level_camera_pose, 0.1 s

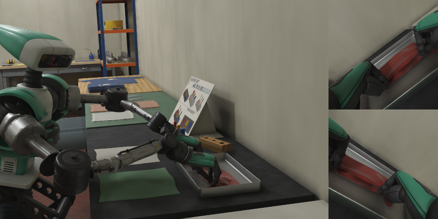R 133 507 1313, 25 95 16, 94 -28 18, 0, tips 12 51 121, 21 49 125, 2 52 124, -13 46 121, -28 49 109. L 98 504 1472, 20 98 -9, -98 19 -7, 0, tips 15 -38 125, 21 -51 126, 2 -50 125, -13 -47 121, -27 -49 109. Base. Camera 526, -1 19 98, 100 5 0
R533627578525595516594472518000t500500500i500500500m500500500r500500500l500500500 L524626618520598491402519493000t500500500i500500500m500500500r500500500l500500500 B500500500

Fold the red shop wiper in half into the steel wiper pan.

R533628578524596516595473518000t508529482i497478489m502490495r500501501l500501500 L525628618519598491402518493000t505456476i497524488m503511494
